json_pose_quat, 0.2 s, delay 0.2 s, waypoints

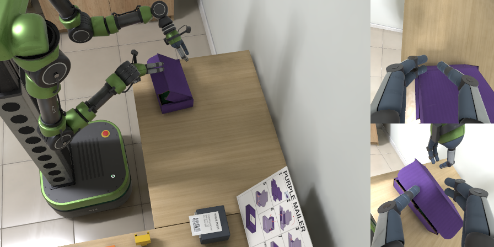R 451 28 957, 77 37 -52, 63 -51 59, 50, tips 0 -34 146, 12 33 147, -12 32 147. L 600 97 904, 39 -25 -88, -5 -97 25, 19, tips 0 19 145, 12 -18 147, -12 -17 146. Base. Camera 285 -1038 2434, 13 46 -88, 97 -24 2
{"right": {"position": [0.451, 0.028, 0.957], "rotation": [0.074, 0.719, 0.492, 0.486], "gripper": 0.050, "thumb": [0.000, -0.034, 0.146], "index": [0.012, 0.033, 0.147], "middle": [-0.012, 0.032, 0.147]}, "left": {"position": [0.600, 0.097, 0.904], "rotation": [0.129, 0.971, 0.003, 0.203], "gripper": 0.019, "thumb": [0.000, 0.019, 0.145], "index": [0.012, -0.018, 0.147], "middle": [-0.012, -0.017, 0.146]}, "base": [0.000, 0.000, 0.000]}

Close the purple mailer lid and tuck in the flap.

{"right": {"position": [0.450, 0.028, 0.957], "rotation": [0.075, 0.717, 0.492, 0.489], "gripper": 0.051, "thumb": [0.000, -0.035, 0.146], "middle": [-0.012, 0.033, 0.147]}, "left": {"position": [0.596, 0.034, 0.873], "rotation": [0.134, 0.972, 0.005, 0.193], "gripper": 0.020, "thumb": [0.000, 0.018, 0.146], "middle": [-0.012, -0.018, 0.146]}}
